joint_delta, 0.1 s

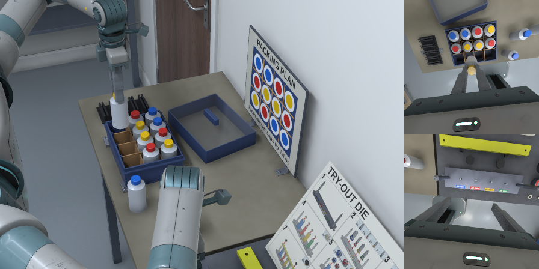R joints 113 66 -106 136 99 -86 69, 417 -315 216, 0 0 -100, 0 -100 0, 128. L joints 100 67 -85 136 -77 96 -107, 409 318 244, 0 -1 -100, 5 -100 1, 25. Torso joints 766. Base. Camera 210 -1056 1228, 24 73 -64, 95 -30 1

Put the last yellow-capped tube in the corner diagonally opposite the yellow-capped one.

R500499500499500499500500 L485571501475477513404496 B500500500
